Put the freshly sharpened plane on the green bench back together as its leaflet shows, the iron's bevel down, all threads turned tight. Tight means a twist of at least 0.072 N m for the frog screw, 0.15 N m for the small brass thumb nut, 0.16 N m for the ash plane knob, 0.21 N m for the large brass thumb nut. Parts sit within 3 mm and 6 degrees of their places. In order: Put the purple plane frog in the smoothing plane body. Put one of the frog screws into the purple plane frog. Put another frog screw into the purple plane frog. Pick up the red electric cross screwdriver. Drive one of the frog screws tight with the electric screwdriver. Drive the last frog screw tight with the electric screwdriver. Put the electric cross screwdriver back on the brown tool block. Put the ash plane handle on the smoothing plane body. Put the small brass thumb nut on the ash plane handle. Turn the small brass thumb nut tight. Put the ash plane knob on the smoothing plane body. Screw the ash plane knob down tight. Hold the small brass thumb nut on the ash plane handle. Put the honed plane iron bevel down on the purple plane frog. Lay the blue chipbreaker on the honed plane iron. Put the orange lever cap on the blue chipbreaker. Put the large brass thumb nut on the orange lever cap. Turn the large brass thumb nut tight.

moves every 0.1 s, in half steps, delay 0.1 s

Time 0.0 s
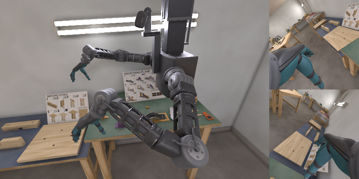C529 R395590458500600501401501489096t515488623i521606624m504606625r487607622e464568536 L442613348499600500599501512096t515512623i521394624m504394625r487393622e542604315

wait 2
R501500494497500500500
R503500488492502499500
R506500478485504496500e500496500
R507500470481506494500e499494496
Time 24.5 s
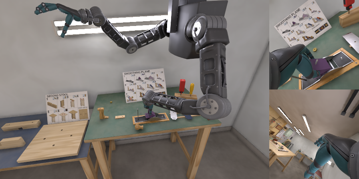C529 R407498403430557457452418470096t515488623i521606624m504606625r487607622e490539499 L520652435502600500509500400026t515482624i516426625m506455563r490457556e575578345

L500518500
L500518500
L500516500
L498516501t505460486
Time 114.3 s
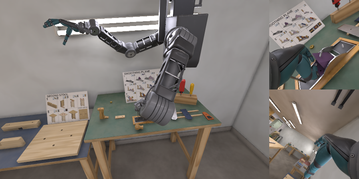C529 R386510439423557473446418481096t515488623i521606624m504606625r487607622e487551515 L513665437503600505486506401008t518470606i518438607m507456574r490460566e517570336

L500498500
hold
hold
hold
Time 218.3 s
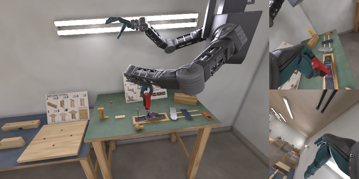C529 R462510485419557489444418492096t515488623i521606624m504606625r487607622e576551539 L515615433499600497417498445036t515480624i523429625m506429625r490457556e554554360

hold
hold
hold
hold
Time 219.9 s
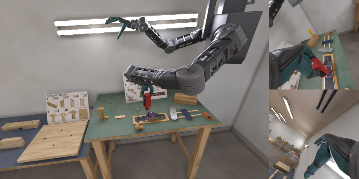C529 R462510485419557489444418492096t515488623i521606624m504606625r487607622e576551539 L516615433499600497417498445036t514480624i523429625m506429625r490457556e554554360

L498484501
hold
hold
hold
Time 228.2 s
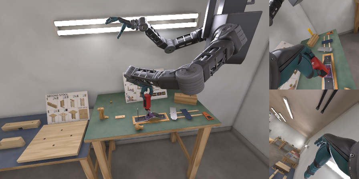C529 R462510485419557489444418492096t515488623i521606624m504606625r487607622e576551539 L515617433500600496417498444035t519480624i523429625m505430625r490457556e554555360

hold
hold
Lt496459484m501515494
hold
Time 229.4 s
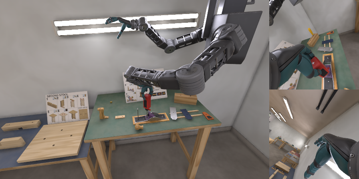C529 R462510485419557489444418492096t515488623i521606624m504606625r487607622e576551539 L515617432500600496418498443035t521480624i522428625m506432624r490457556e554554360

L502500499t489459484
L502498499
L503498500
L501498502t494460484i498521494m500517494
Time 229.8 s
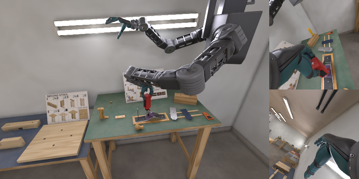C529 R462510485419557489444418492096t515488623i521606624m504606625r487607622e576551539 L515617432500600496418498443036t514480624i524429625m506429625r490457556e554554360

hold
Lt502461486i497519495m499520493
hold
hold
L500496500498526501500t504461486i498519494
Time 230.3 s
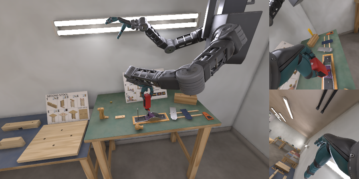C529 R462510485419557489444418492096t515488623i521606624m504606625r487607622e576551539 L516617432500600496417498444035t509479624i524430625m507428626r490457556e554555360

L500494500498544501500
hold
L499494498500504500500
L499494496500486500500t498459484i498521493m499517493
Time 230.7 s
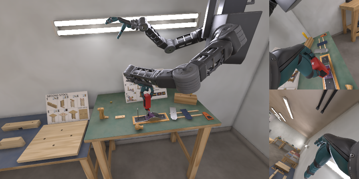C529 R462510485419557489444418492096t515488623i521606624m504606625r487607622e576551539 L516617433499600496408498460036t516480624i524429625m507430625r490457556e552555364

L499492498500482500500
L497492500500482500500
L498492501500484500500
L498492501500496500500
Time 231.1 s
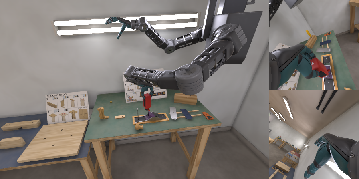C529 R462510485419557489444418492096t515488623i521606624m504606625r487607622e576551539 L516617432500600496415498448036t511480624i524430625m507429626r490457556e553555361

L498492501500510500500t504460485i497519494m499519493
L498492501500512500500
Lt505460485
hold
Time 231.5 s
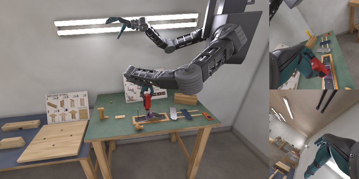C529 R462510485419557489444418492096t515488623i521606624m504606625r487607622e576551539 L516617432500600496413498450036t512480624i524429625m507429626r490457556e553555362

hold
hold
L497492500500486500500
L497492500500476500500
L499492498498492501500t506460485i498520494m499520492
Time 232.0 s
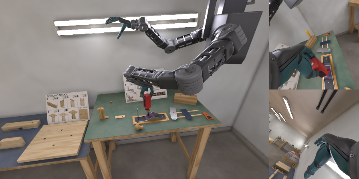C529 R462510485419557489444418492096t515488623i521606624m504606625r487607622e576551539 L516617433500600496415498448036t512480624i524430625m507428626r490457556e553555361

L502498499498520501500e490496510
L501500502500536500500
L500500500500538500500t508460485m498520492
L500500500500538500500
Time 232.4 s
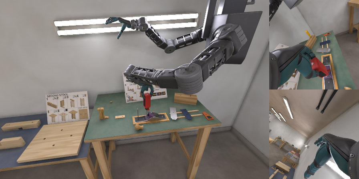C529 R462510485419557489444418492096t515488623i521606624m504606625r487607622e576551539 L516616432500600496412497453035t511480624i524430625m507428626r490457556e552554362

L500498500500534500500
L500498500500504500500
L499498498500474500500
L499498498500470500500t508459484
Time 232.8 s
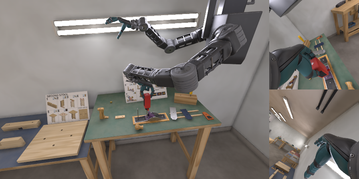C529 R462510485419557489444418492096t515488623i521606624m504606625r487607622e576551539 L516616433499600496404498471036t513480624i524430625m506429625r490457556e550555365

hold
hold
hold
hold
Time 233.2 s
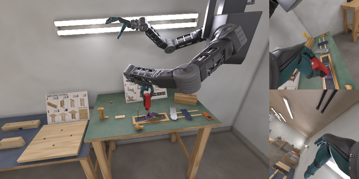C529 R462510485419557489444418492096t515488623i521606624m504606625r487607622e576551539 L516616433499600496409498458036t515480624i524429625m506429625r490457556e552555363

hold
L500488500500492500500
L500476500500482500500
L499454498500478500500
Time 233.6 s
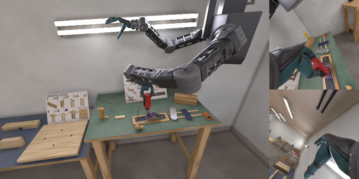C529 R462510485419557489444418492096t515488623i521606624m504606625r487607622e576551539 L516615433500600496411498455036t516480624i524429625m506429625r490457556e552555363

L501436502500480500500e505472476
L514420512500490500500
L532418523499504498500
L560442543499516498500
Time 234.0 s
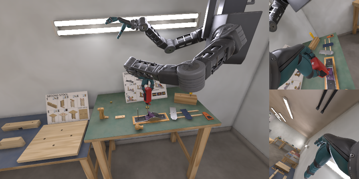C529 R462510485419557489444418492096t515488623i521606624m504606625r487607622e576551539 L517602434500600496416497446036t516480624i524429625m506429625r490457556e553550358

L581472557500524497500
L592494566500528497500
L593496567499528498500
L591496567500528500500e480514540
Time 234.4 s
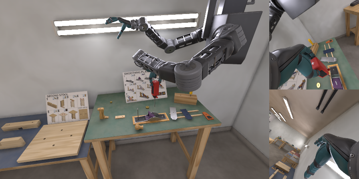C529 R462510485419557489444418492096t515488623i521606624m504606625r487607622e576551539 L533597445500600496408498461036t516480624i524429625m506429625r490457556e551551361

L592494566502526499500
L592494566502526499500
L593496567500526497500
L592496566499528498500
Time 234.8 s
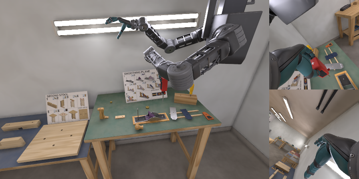C529 R462510485419557489444418492096t515488623i521606624m504606625r487607622e576551539 L552596459499600496402498479036t516480624i524429625m506429625r490457556e547555370

L591494564499528498500t504459485i497521493m499518493
L592494566500528500500
L591494567502526499500e485516594
L591494567502526499500
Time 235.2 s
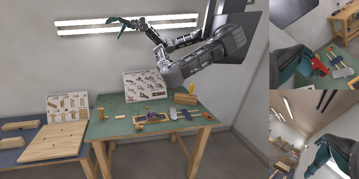C529 R462510485419557489444418492096t515488623i521606624m504606625r487607622e576551539 L571595472498600495400498498036t516480624i523429625m505429625r490457556e544560387

L589494565500526497500
L592496566499528498500
L588498564500526500500
L573516553502522499500
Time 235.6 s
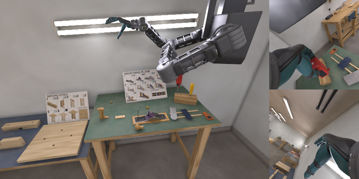C529 R462510485419557489444418492096t515488623i521606624m504606625r487607622e576551539 L590595485498600495401499517036t516480624i523429625m505429625r490457556e543563408

L552532539502514499500
L531532522502508499500
L516516511500504500500
hold
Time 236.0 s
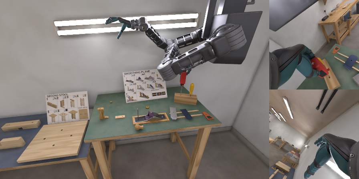C529 R462510485419557489444418492096t515488623i521606624m504606625r487607622e576551539 L599600492498600496403499526036t516480624i523429625m505429625r490457556e546566422

L500500500t503460485
hold
hold
hold
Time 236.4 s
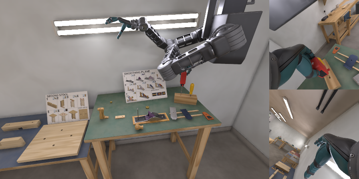C529 R462510485419557489444418492096t515488623i521606624m504606625r487607622e576551539 L600600493498600495404499526036t515480624i523429625m505429625r490457556e547567422

L501504502503500500500
L501508502
L503510500501500502500
L501510502501500502500
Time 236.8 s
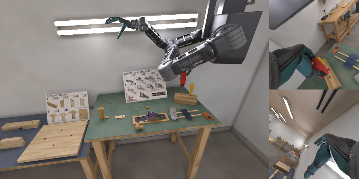C529 R462510485419557489444418492096t515488623i521606624m504606625r487607622e576551539 L600602493498600497404499527036t515480624i523429625m505429625r490457556e547567422

L501508502
L500508500
L500508500
L500508500
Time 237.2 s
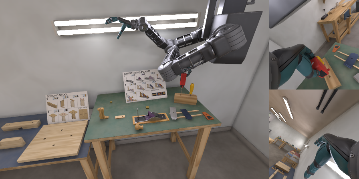C529 R462510485419557489444418492096t515488623i521606624m504606625r487607622e576551539 L600604493497600497404498527036t515480624i523429625m505429625r490457556e547568422

hold
hold
hold
L498520501
L498544501
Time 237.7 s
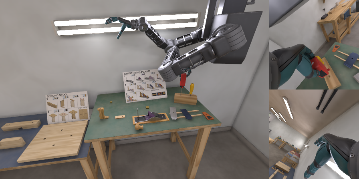C529 R462510485419557489444418492096t515488623i521606624m504606625r487607622e576551539 L600605493497600497404498527036t515480624i523429625m505429625r490457556e548568421

L500556500
L500552500
L500540500
L500526500e502502499
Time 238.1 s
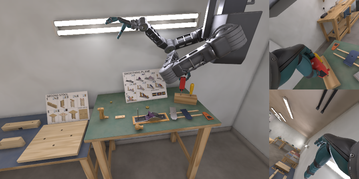C529 R462510485419557489444418492096t515488623i521606624m504606625r487607622e576551539 L600615493497600497404498527036t515480624i523429625m505429625r490457556e550571420

L500514500
L498510501
hold
hold
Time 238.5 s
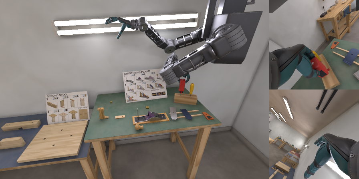C529 R462510485419557489444418492096t515488623i521606624m504606625r487607622e576551539 L600619493497600497404498527036t515480624i523429625m505429625r490457556e550572420

hold
L500500500t502469491i499516496m500514495
Lt500489498i500506499m500505499
Lt500501500i500499500m500499500
Lt500503500i500497500m500497500
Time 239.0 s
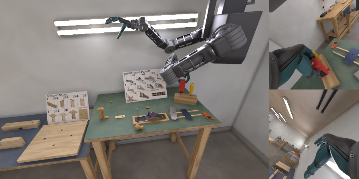C529 R462510485419557489444418492096t515488623i521606624m504606625r487607622e576551539 L600619493497600497404498527037t515481625i523429626m505429626r490457556e550572420

Lt500504500i500495500m500495500
Lt500510500i500487500m500488500r500502504
Lt500507500i500491500m500491500r500501505
Lt500503500i500496500m501495500r500501505
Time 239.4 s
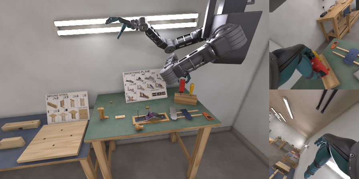C529 R462510485419557489444418492096t515488623i521606624m504606625r487607622e576551539 L600619493497600497404498527055t514489625i523419626m506419626r490458558e550572420

Lm501500500r500501505
Lr500501504
Lr500501504
Lt501499500
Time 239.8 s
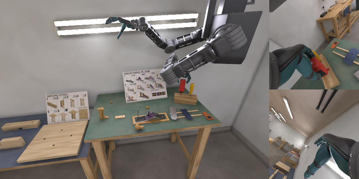C529 R462510485419557489444418492096t515488623i521606624m504606625r487607622e576551539 L600619493497600497404498527057t514490625i523417626m506418626r490459564e550572420

L500498500
L500488500
L500480500
L500482500
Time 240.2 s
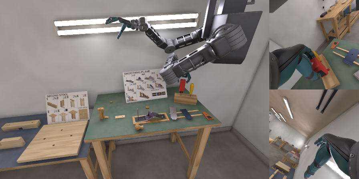C529 R462510485419557489444418492096t515488623i521606624m504606625r487607622e576551539 L600618493497600497404498527056t515489625i523417626m506418626r490460566e550572420

hold
hold
hold
L500484500t500495500i500504500m500505500
L500468500
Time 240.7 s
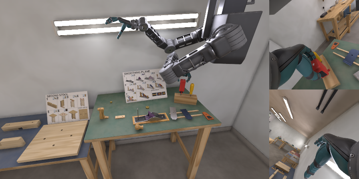C529 R462510485419557489444418492096t515488623i521606624m504606625r487607622e576551539 L600616493497600497404498527056t515489625i523417626m506418626r490460566e550571420

L500458500i500505500m500505500
L500462500t500496499i500502499m500503499
L500476500t500488498i500506499m500506498r500500498
Lt500498500i500502500m500502500r500500499
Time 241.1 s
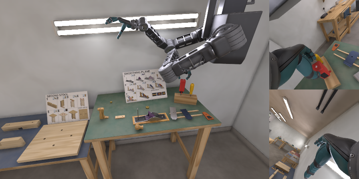C529 R462510485419557489444418492096t515488623i521606624m504606625r487607622e576551539 L600609493497600497404498527045t515483624i523423625m506424625r490460566e548569421

Lt500503501i500500501m500498501r500500501
L500500500m500497501r500500501
Li500499500
R500496500 L500496500
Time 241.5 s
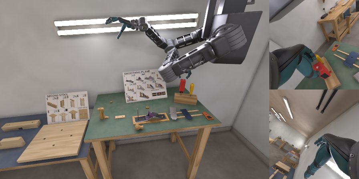C529 R462510485419557489444418492096t515488623i521606624m504606625r487607622e576551539 L600608493497600497404498527043t515482625i523424626m506424625r490460566e548569421

R500482500e500482500 L500482500e499480498
R500464500e500464500 L500464500e499462498
R500448500e500450500 L499450498e499450498
R500452500e500452500 L499450498e500452500
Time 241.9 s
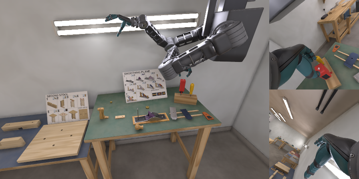C529 R462505485418557489444418492096t515488623i521606624m504606625r487607622e576548538 L600603493497600497404498527044t515483625i523424625m506424625r490460566e548565421

R500456500e500454500 L500456500e500454500
R500470500e501468502 L501470502e500466500
L500488500
hold
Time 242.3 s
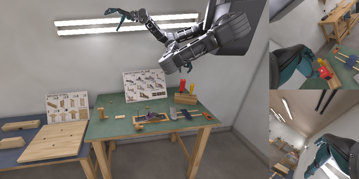C529 R462497485419557489444418492096t515488623i521606624m504606625r487607622e576539539 L600595493497600497404498527044t515483625i523424625m506424625r490460566e548556421

hold
hold
hold
B501500500
B505502503
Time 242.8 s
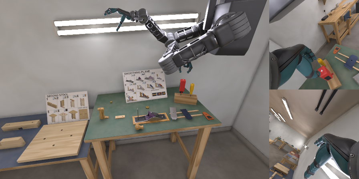C529 R462498485419557489444418492096t515488623i521606624m504606625r487607622e576539539 L600595493497600497404498527044t515483625i523424625m506424625r490460566e548556421

B512506510
B523510519
B534514527
B544518535
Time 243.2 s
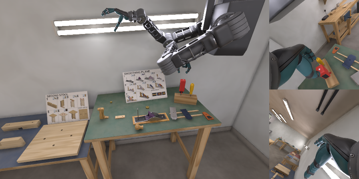C529 R457498479419557487444418491096t515488623i521606624m504606625r487607622e570539536 L595596491497600497403498524044t515483625i523424625m506424625r490460566e544556418

B552521541
B559521546
B565521550
B568519552
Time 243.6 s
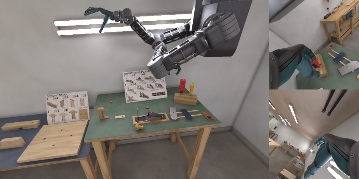C529 R434498457421557478445418485096t515488623i521606624m504606625r487607622e541539526 L570595484497600497401498513044t515483625i523424625m506424625r490460566e528556406

B569517552
B568514551
B564512548
B559508544
